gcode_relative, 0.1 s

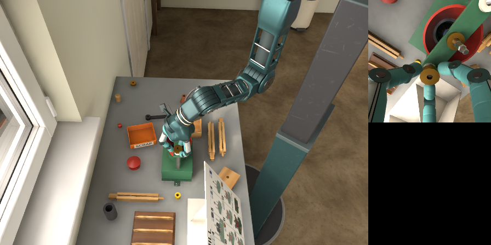R 184 298 197, 2 1 -100, -75 -66 -2, 28, tips 0 -21 153, 20 11 153, -20 11 152. Base. Camera -158 759 1042, 36 -52 -78, -80 -60 3

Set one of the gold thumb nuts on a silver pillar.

G91 G1 X0.0 Y0.0 Z0.0 A0.0 B0.0 C0.0 S35.5
M100 (thumb) 0.0 -3.9 0.3
M100 (index) 3.0 1.8 0.0
M100 (middle) -2.9 1.7 0.1
